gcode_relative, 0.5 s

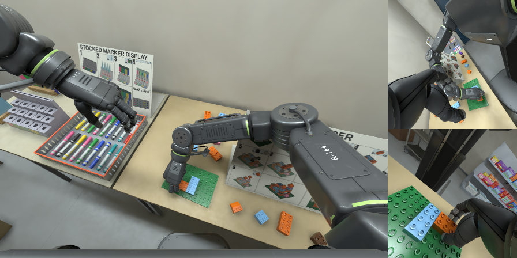R 329 57 32, 0 2 -100, -92 39 1, 30, tips 13 18 105, 20 60 105, 6 60 105, -9 36 47, -18 35 43. L 340 172 355, 0 0 -100, 8 100 0, 51, tips 12 -7 104, 20 -71 105, 5 -71 105, -8 -34 56, -18 -33 50. Base. Head 0 52. Camera 129 2 611, 62 0 -79, 0 -100 0

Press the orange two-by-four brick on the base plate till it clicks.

T1 G91 G1 X9.4 Y-4.6 Z19.4 A-1.1 B-1.5 C0.0 S46.1
T1 M100 (thumb) -0.2 -10.3 0.3
T1 M100 (index) 0.3 10.2 0.1
T1 M100 (middle) 0.1 11.1 0.2
T1 M100 (ring) 0.5 -0.8 4.7
T1 M100 (little) -0.4 -0.3 3.2
T2 G91 G1 X0.0 Y0.0 Z0.0 A0.0 B0.0 C0.0 S51.8
